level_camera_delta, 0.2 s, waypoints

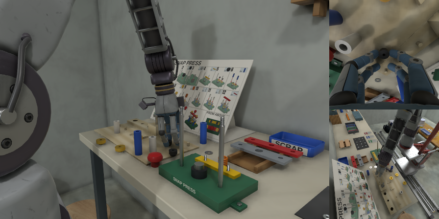R 21 260 698, 14 99 -3, 22 0 98, 21, tips 19 -18 146, 18 19 147, -18 16 146, -18 -18 146. Camera 1104, -1 22 97, 100 2 0

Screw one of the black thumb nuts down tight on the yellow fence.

R500500500500500500502t500499500i500501500m500496500r500504500
